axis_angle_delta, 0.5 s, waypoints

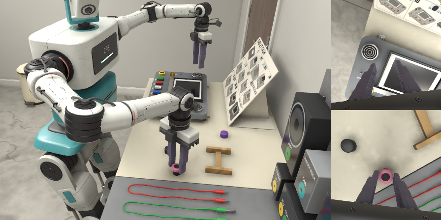R 465 -192 34, 0 0 -100, 86 -52 0, 37. L 420 440 146, 0 -1 -100, 62 -78 0, 48. Base. Camera 615 -945 720, -21 83 -52, 96 26 2

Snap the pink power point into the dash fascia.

right position: -0.4 0.9 1.2; rotation: 0.03 -0.10 0.99 0.1; gripper: 0.0
left position: 0.0 0.0 0.0
base: 0.0 0.0 0.0
